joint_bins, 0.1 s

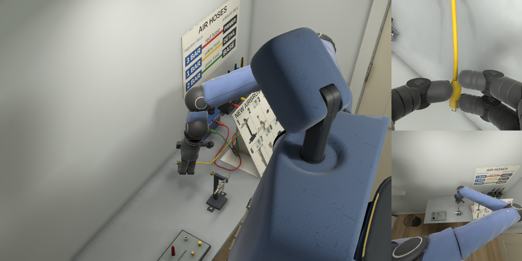R joints 35 74 -61 121 -66 -42 5, 566 -498 81, 29 -15 -95, -46 84 -28, 5, tips 0 -16 159, 15 10 160, -15 13 161. Torso joints 871. Base. Camera -10 582 1391, 32 -66 -68, -90 -43 -1

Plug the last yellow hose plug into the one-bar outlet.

124 135 129 126 134 132 137 0 128 128 128 128 128 128 128 128 128 128 128 128 128
